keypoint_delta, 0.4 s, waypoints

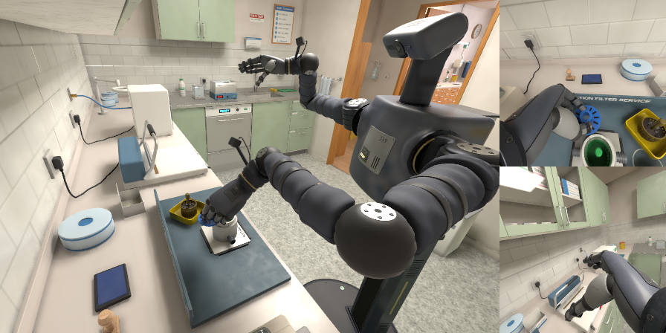R 3 87 926, -79 51 -33, -57 -43 71, 96, tips 15 -12 123, 21 106 124, 4 106 125, -13 107 122, -28 104 102. L -93 408 498, -40 86 31, 61 0 79, 13, tips 15 -27 124, 16 -64 125, 6 -44 67, -9 -40 59, -21 -40 54. Camera 550, 2 46 89, 100 -4 0

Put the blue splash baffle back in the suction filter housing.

R500500500499499500500499500 L527496538509500505519500530t501492498i500508498m500499497r499498498l500499499
